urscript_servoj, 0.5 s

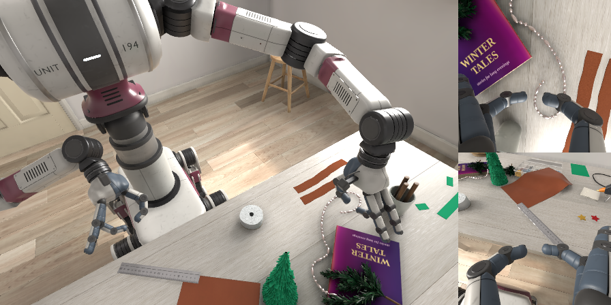R joints 13 37 106 141 -35 84 -33, 363 -86 820, 81 14 -57, 26 -96 13, 22, tips 0 -20 129, 23 101 131, 0 19 131, -23 101 131. L joints 62 55 115 72 -98 -73 11, 596 415 779, 8 -18 -98, -100 1 -9, 22, tips 0 21 129, 23 -103 129, 0 -19 130, -23 -103 129. Torso joints 201. Camera 790 14 1351, -67 29 -69, 49 87 -11
servoj([0.2188, 0.6544, 1.8555, 2.4645, -0.6042, 1.4699, -0.5686]) # right
rq_move(211) # right
set_thumb([0.000, -0.020, 0.129]) # right
set_index([0.023, 0.101, 0.131]) # right
set_middle([0.000, 0.019, 0.131]) # right
set_ring([-0.023, 0.101, 0.131]) # right
servoj([1.0838, 0.9524, 2.0026, 1.2511, -1.7085, -1.2814, 0.1988]) # left
rq_move(210) # left
set_thumb([0.000, 0.021, 0.129]) # left
set_index([0.023, -0.103, 0.129]) # left
set_middle([0.000, -0.019, 0.130]) # left
set_ring([-0.023, -0.103, 0.129]) # left
set_torso([0.201])

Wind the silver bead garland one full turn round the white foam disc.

rq_move(212) # right
set_index([0.023, 0.103, 0.128]) # right
set_ring([-0.023, 0.103, 0.128]) # right
servoj([1.0750, 0.9514, 1.9952, 1.2485, -1.7083, -1.2654, 0.1972]) # left
